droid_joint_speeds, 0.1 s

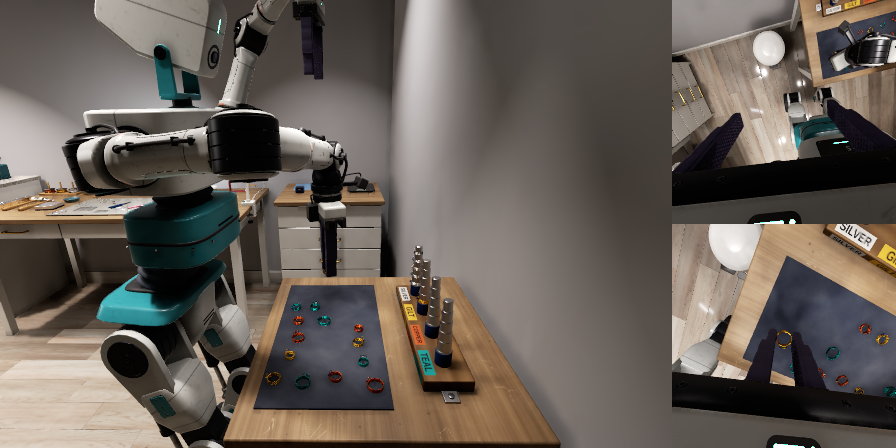R joints 98 22 -101 106 95 -80 60, 400 -48 70, 0 0 -100, 39 -92 0, 23. L joints 168 20 -130 70 155 -115 38, 339 180 514, 0 0 -100, 0 -100 0, 128. Torso joints 361. Base. Camera 511 -769 420, -12 94 -31, 99 12 -2

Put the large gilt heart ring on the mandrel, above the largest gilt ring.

[0.16, 0.08, 0.19, -0.59, 0.25, -0.30, -0.34, 1.00, 0.01, 0.00, 0.00, 0.01, 0.00, 0.00, 0.00, 0.00, 0.000, 0.000, 0.000, 0.00]
